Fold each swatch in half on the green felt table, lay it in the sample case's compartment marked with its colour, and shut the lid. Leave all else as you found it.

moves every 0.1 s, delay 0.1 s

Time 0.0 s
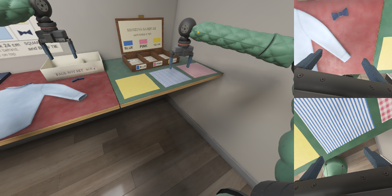C540 R548575411500600500598500518110e648537335 L381554393500600500598500519110e324516280 E490539

R500499499 L500499499
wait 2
Re496499505 Le502499506
hold
Re496496504 Le502497506
Re497495504 Le501496506
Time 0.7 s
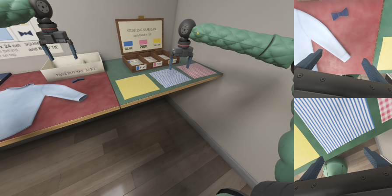C540 R548577411500600500598500518110e648538335 L381556393500600500598500519110e324517280 E490539

Re497493504 L500499499e501494506
Re497493504 Le501494506
Re497493505 Le501493507
Re497491505 Le501492507
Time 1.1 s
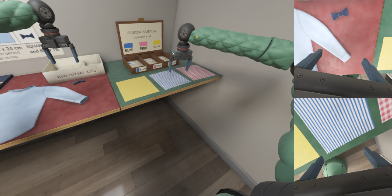C540 R548582411500600500598500518110e649539335 L381561393500600500598500519110e323519280 E490539

R500500499e497490504 Le501491506
Re497491504 Le501492506
Re497491505 Le501492507
R500498499e497490505 Le501491507
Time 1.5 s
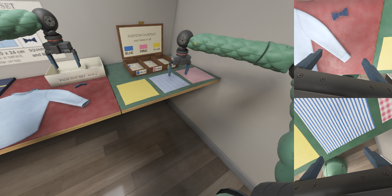C540 R548590411500600500598500518110e649542335 L381569393500600500598500519110e322521280 E490539

Re496490505 Le501490507
Re496489505 Le501490507
Re496489505 Le501489507
Re496489505 Le501489507
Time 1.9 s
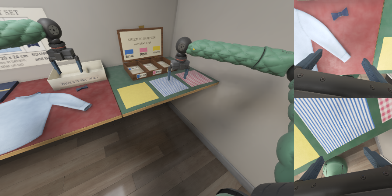C540 R548599411500600500598500518110e650545335 L381578392500600500598500519110e321525280 E490539

Re496488505 Le502489508
Re495488505 Le502489508
Re495489505 Le502490508
Re495489506 Le502490508
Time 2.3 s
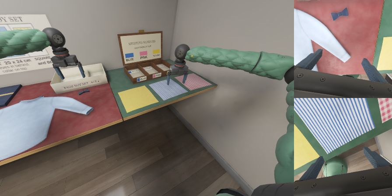C540 R548607411500600500598500518110e650548335 L381586392500600500598500519110e320528281 E490539

Re495489506 Le502490508
Re495489506 Le502490508
Re495488506 Le502488508
Re494487506 Le503487508
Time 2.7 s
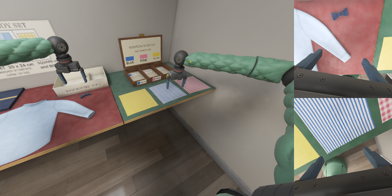C540 R548616411500600500598500518110e650551335 L381595392500600500598500519110e320531281 E490539

Re494490506 Le503490508
Re494491506 Le503492509
R500497499e494489506 L500498499e503490509
Re494489506 Le503490509
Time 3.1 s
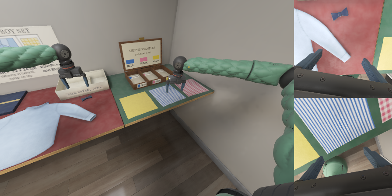C540 R548624411500600500598500518110e650554336 L381603392500600500598500519110e319534281 E490539

Re494492506 L500498498e503492508
Re494495506 Le504495508
Re494497506 Le504497508
R500497499e494497505 Le504498508
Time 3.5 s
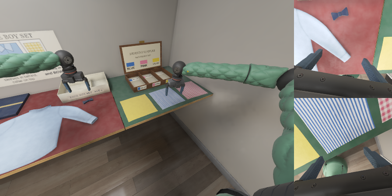C540 R548630411500600500598500518110e649556336 L381609392500600500598500519110e319537282 E490539

Re494498505 L500497499e504499508
Re495500505 Le504501508
hold
hold
